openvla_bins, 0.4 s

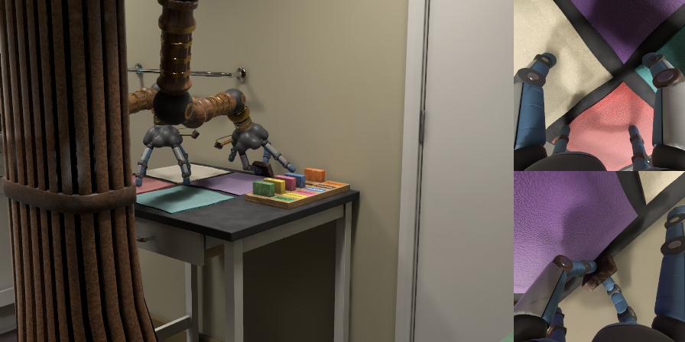R 18 -17 2398, 34 76 56, 55 -64 53, 18, tips 0 -21 177, 140 0 162, 0 17 175, -137 0 166. L -315 19 2322, 0 98 20, 76 13 -64, 195, tips 0 110 179, 110 0 179, 0 -110 179, -110 0 179. Base. Camera 1327, 0 -98 -20

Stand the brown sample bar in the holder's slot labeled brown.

124 128 124 122 127 132 3 128 132 126 120 128 133 128 124 126 133 128 132 128 128 128 128 128 128 255 128 128 128 128 128 128 128 128 128 128 128 128 128 128 128
